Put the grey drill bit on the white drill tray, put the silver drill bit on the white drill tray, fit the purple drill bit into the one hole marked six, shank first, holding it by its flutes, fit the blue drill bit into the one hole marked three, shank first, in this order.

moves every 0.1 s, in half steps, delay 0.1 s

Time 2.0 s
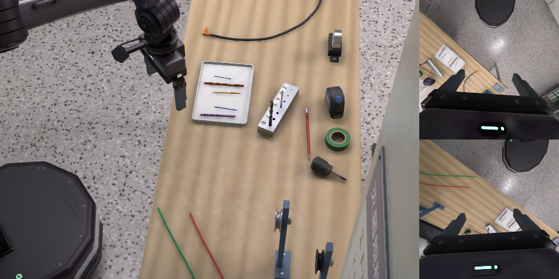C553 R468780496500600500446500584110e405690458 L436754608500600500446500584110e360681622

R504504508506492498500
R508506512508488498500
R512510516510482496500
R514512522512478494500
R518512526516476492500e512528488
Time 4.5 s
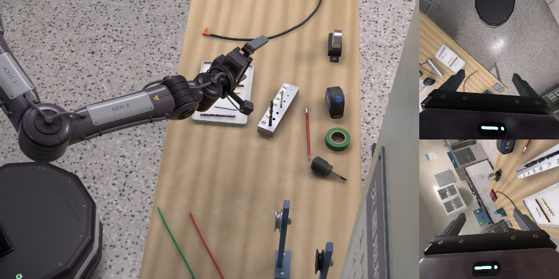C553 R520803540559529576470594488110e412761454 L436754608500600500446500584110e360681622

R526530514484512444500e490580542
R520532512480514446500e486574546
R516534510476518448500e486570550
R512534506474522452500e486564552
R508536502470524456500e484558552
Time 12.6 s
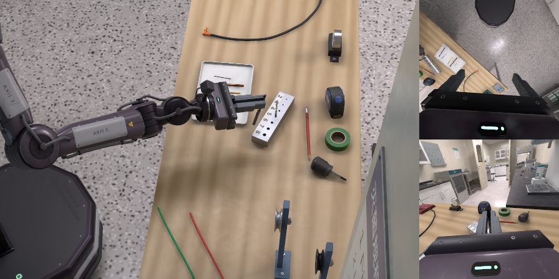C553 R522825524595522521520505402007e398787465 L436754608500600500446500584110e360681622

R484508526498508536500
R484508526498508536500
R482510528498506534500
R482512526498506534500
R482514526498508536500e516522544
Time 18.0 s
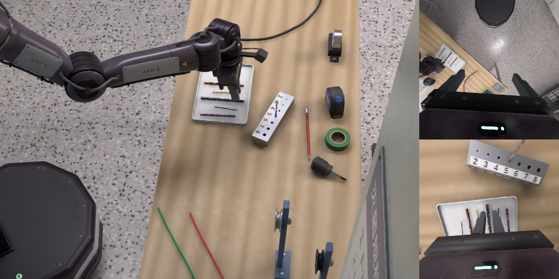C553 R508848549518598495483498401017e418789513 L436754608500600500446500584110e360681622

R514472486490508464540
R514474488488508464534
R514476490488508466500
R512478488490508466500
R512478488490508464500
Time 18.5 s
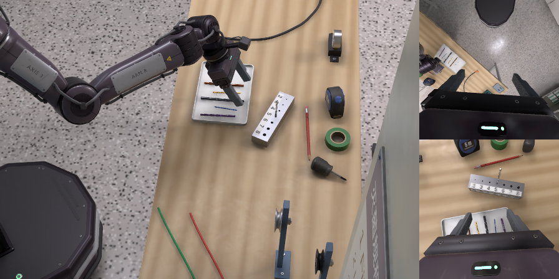C553 R513841545551584481473495404080e417789495 L436754608500600500446500584110e360681622

R512482488488508464500
R512484488488508464500
R512486488490506464500
R510488486490506464500
R508492486488508466500
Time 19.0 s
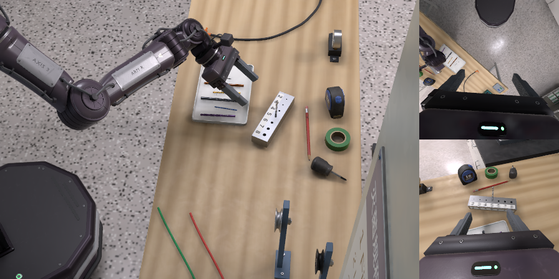C553 R517837542572562470465496406080e424780488 L436754608500600500446500584110e360681622

R508494488488510466500
R510500488488508466500
R512506488490506466500
R512510490492506474500
R508508494494504482500
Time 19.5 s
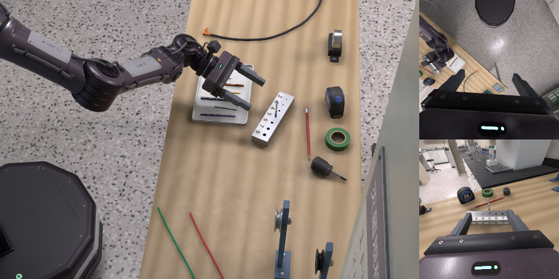C553 R521837537586530458456500410080e431773499 L437754608500600500446500584110e360681622

R500504498
R496500500
hold
hold
hold
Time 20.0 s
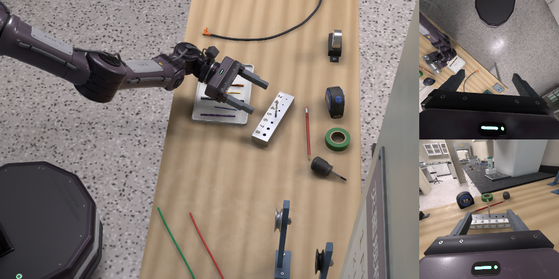C553 R522838537587524456455500411080e431774501 L436754608500600500446500584110e360681622

hold
hold
R506498496500500500460
R516500492500500500460
R526502488500500498460
R532502486
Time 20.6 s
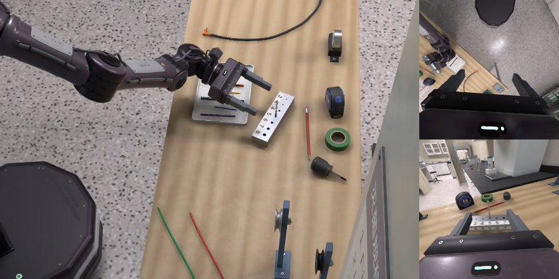C553 R525839536587524456455500411078e431774502 L436754608500600500446500584110e360681622

R528502486500500500460
R520498488500500500464
R512498494
R506496496
R500496498
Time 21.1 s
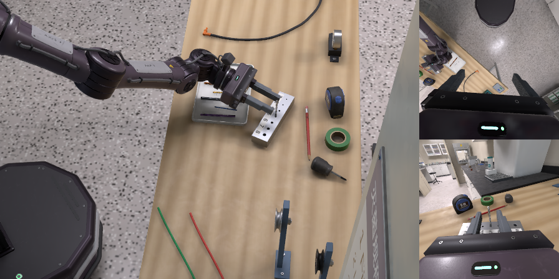C553 R532840532587524456455500411026e430776505 L437754608500600500446500584110e360681622

hold
hold
R496496500500500500480
hold
hold
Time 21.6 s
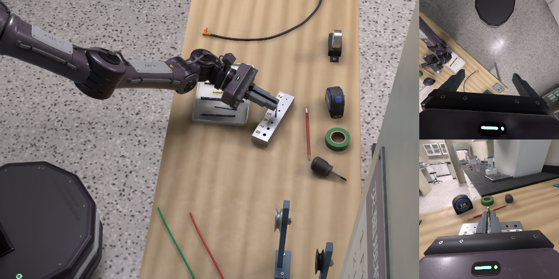C553 R532840532587524456455500411004e430776505 L436754608500600500446500584110e360681622

hold
hold
hold
R498490500
R498480500
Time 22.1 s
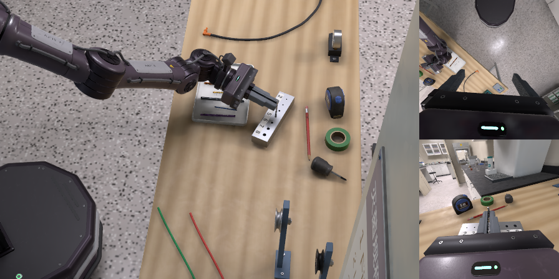C553 R532839532587524456455500411003e431776505 L436754608500600500446500584110e360681622

R496468500
R496458502
R492456504506506498500
R488462506510512496500
R484474512516518494500
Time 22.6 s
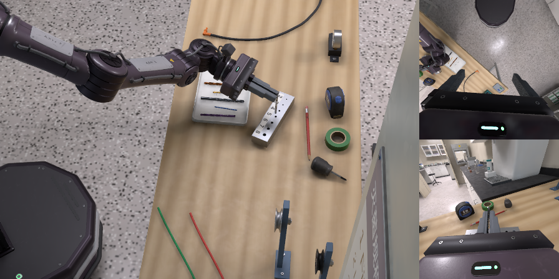C553 R532831533586525455452503412003e433772500 L436754607500600500446500584110e360681622

R482486516522524492500
R478494518526526492500
R478496518526526492500
R478496518524528492500
R476496518524528492500
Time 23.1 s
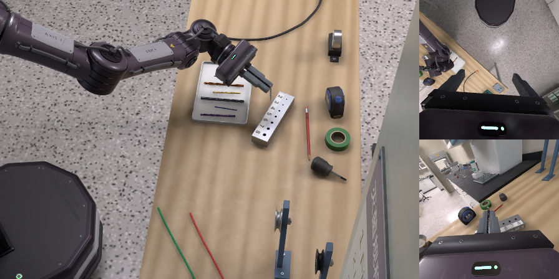C553 R527829538574532441433527431003e431775510 L437754608500600500446500584110e360681622

R476496518526526490500
R476498518526526490500
R476500518524526492500
R478498520526526492500
R478500520526526492500
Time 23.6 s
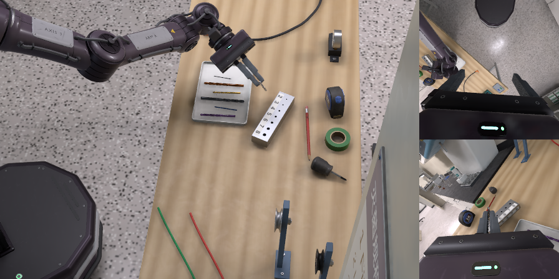C553 R522829542562541433422546456003e430776518 L436754608500600500446500584110e360681622

R476500520526526492500
R476500520526526492500e486496556
R476502520524526492500e486492558
R474502522524526492500e490490548
R476500522526528492500
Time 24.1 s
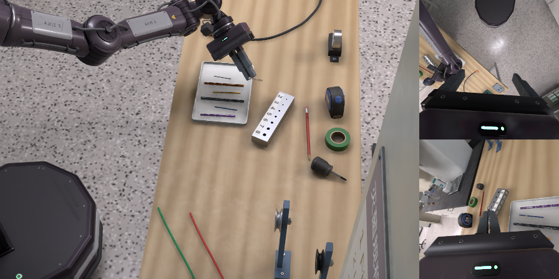C553 R517831548548554431420558490003e427775530 L436754608500600500446500584110e360681622

R476502520526528492500
R476504520526526492500
R476504520524526492500
R476504522524526492500
R476504522526526492500
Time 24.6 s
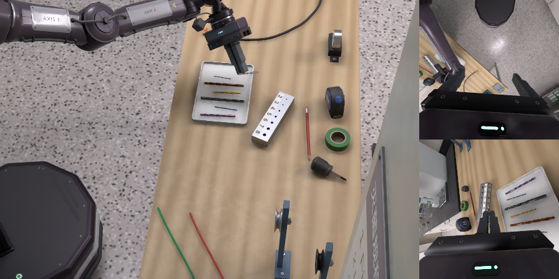C553 R511833555534569436427562529003e425773539 L437754608500600500446500584110e360681622

R476504522526526492500
R476506522526526492500
R478506522526526492500
R478506522526526492500
R476506524524526492500
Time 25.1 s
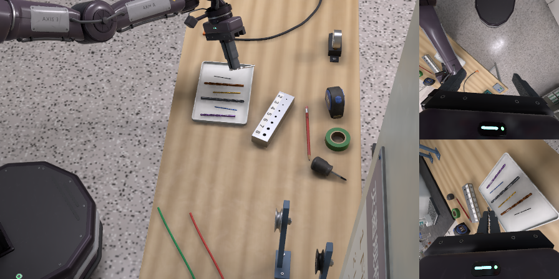C553 R506836562524582448444556561003e423773541 L436754608500600500446500584110e360681622

R476506524524526492500
R478508524526526492500
R478510522526526492500
R478510524526526492500
R480510524524526492500
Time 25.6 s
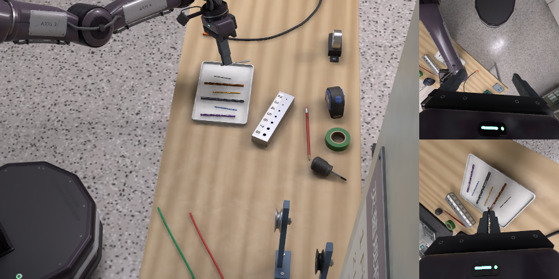C553 R502839568520590462464543583003e421775542 L436754608500600500446500584110e360681622

R480508524524526492500
R480510524526528490500
R480510524526526490500
R482512522524526492500
R486516518524526492500
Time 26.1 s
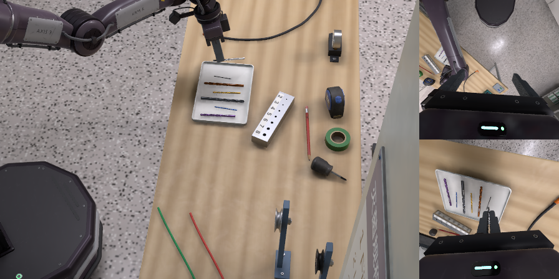C553 R497843576520596482493520598003e414782542 L436754608500600500446500584110e360681622

R492522514526524492500
R496526508524524492500
R496520504518518494500
R496512502512512496500
R498504500
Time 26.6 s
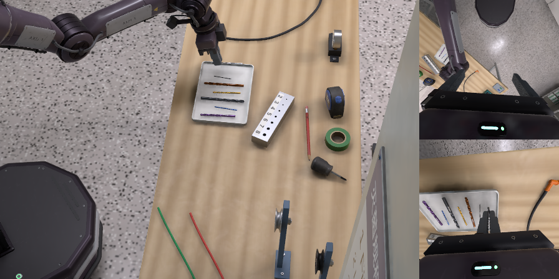C553 R496849578524597496513501599003e407787543 L436754608500600500446500584110e360681622

hold
hold
hold
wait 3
R498504498
R500512498
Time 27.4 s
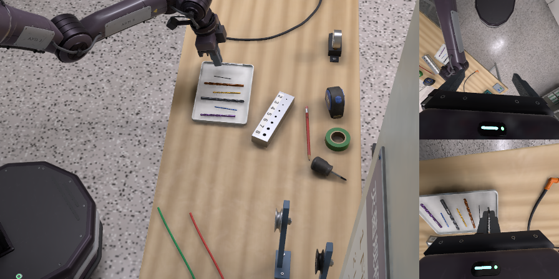C553 R496850579524597497513500599003e407787543 L436754608500600500446500584110e360681622

R502518498
R502520498
R498516498
R496512500
R496508500
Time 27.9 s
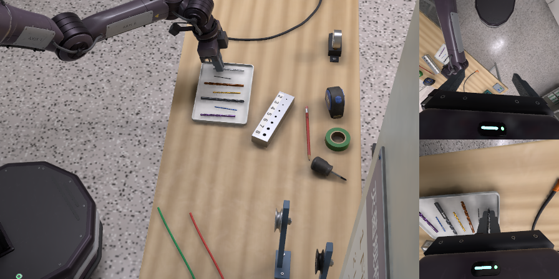C553 R497855578524597496514500599003e408786544 L437754608500600500446500584110e360681622

R496504500
R496506498500502500500
hold
R496506498500500500500
hold
hold
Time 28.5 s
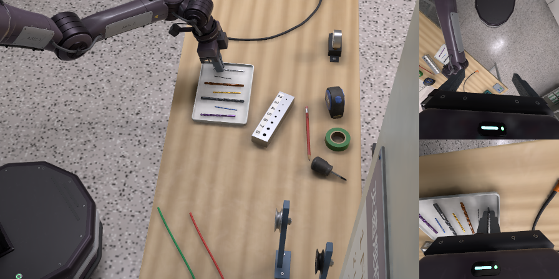C553 R497855578524597497514500599003e408786544 L436754608500600500446500584110e360681622

R496502498
R496498498500500500510
R496498498500500500508
hold
hold
hold
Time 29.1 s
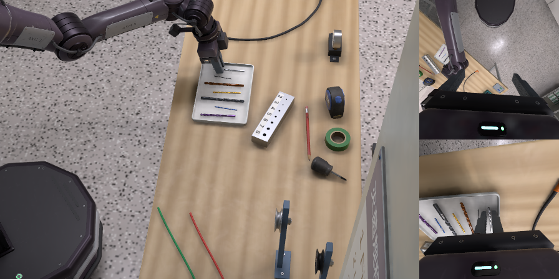C553 R497856578524597497514500599011e407787544 L437755608500600500446500584110e360681622

hold
hold
hold
R496488498
R496478494
R496468478
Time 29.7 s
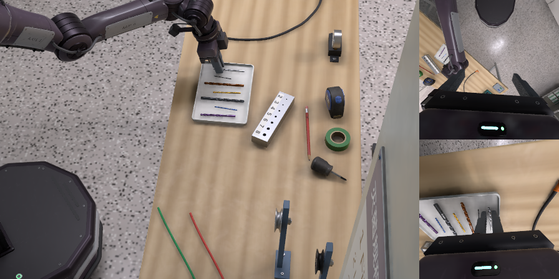C553 R497854578524597497514500599011e407787543 L437754608500600500446500584110e360681622

R494460458500500500504
R492458434500498502500
R492464414
R492474402500498502500
R490484398500498504500
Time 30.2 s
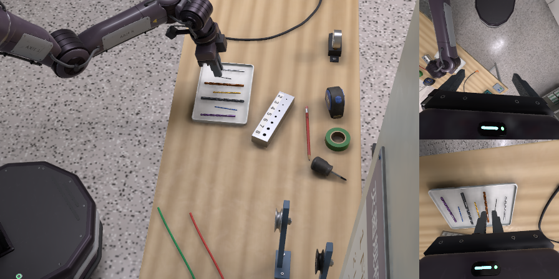C553 R496845564524597497513500599016e406793534 L436754608500600500446500584110e360681622

R490498402500498504500
R490510414500498502500
R492522438498498502500
R494528464498498502500
R496526484
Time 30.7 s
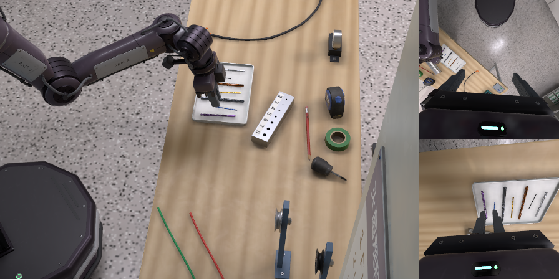C553 R494847539521598498510500599015e401799521 L436754607500600500446500584110e360681622

R496518496
R496508502
hold
hold
hold
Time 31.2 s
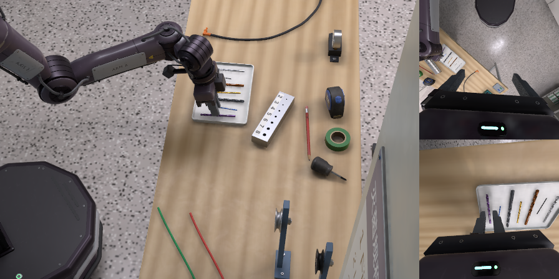C553 R494851538521598498510500599015e400800523 L436754608500600500446500584110e360681622

hold
R498498500
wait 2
R498500500
R498506500
R496510500
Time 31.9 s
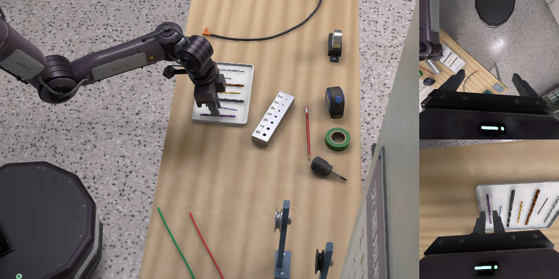C553 R494852538521598498510500599015e400800523 L436754608500600500446500584110e360681622

R496514500
R496514500
R496512502
R496508500
R498504500
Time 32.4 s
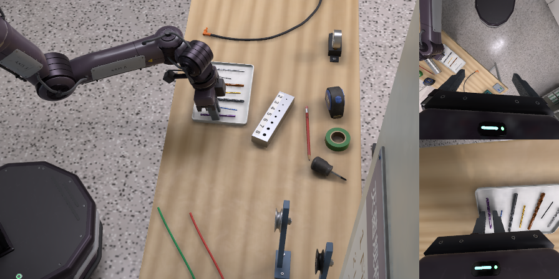C553 R494856538521598498510500599015e398800525 L436754608500600500446500584110e360681622

hold
hold
hold
R496500500500500500484
hold
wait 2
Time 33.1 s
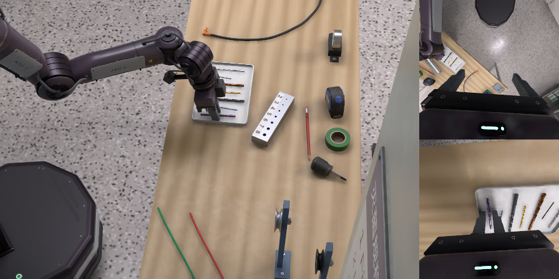C553 R494856538521598498510500599015e399800525 L436754608500600500446500584110e360681622

hold
hold
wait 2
R498492500
R498482500
R500472498496494498500
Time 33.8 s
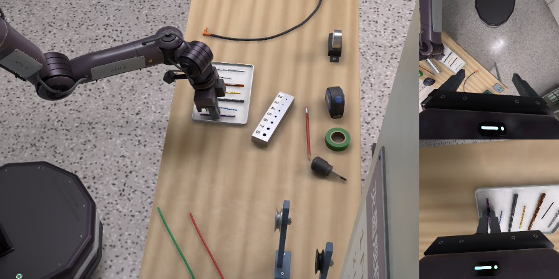C553 R494856538521598498510500599005e399800525 L436754608500600500446500584110e360681622

R500470494490488498500
R504472494482484500500
R508478492478478500500
R508482490476476500500
R508484490474474500500
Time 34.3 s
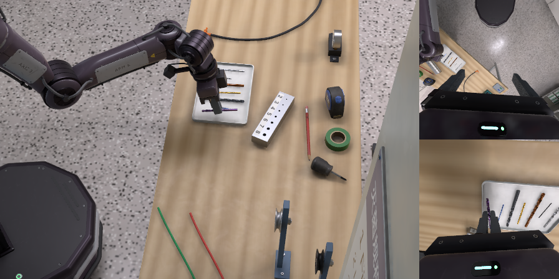C553 R496849536522597489498512599005e403799517 L436754608500600500446500584110e360681622

R508484490474474500500
R508482492474474500500
R508482492474474498500
R508482492474474498500
R510482492474474500500
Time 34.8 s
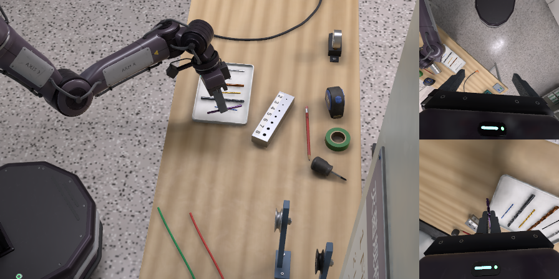C553 R499845534528591470473537589005e410796509 L436754608500600500446500584110e360681622

R510484492474474500500
R510484492474474500500
R510484492474472498500
R510484492474472498500
R510486494474474500500
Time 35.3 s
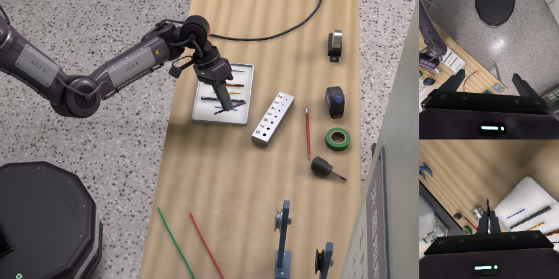C553 R502841531537582456453557567005e415792502 L437754608500600500446500584110e360681622

R510486494474474500500e518486500
R510486494474474498500e516486496
R510484496474474498500
R512484494474474500500
R510486494474474500500
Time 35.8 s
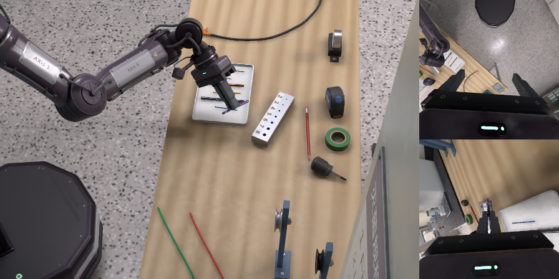C553 R507838530552568448439572533005e420786497 L437754608500600500446500584110e360681622

R510486496474474498500
R510486496474474498500
R510488496474474500500
R512488498474474500500
R510488498474474500500
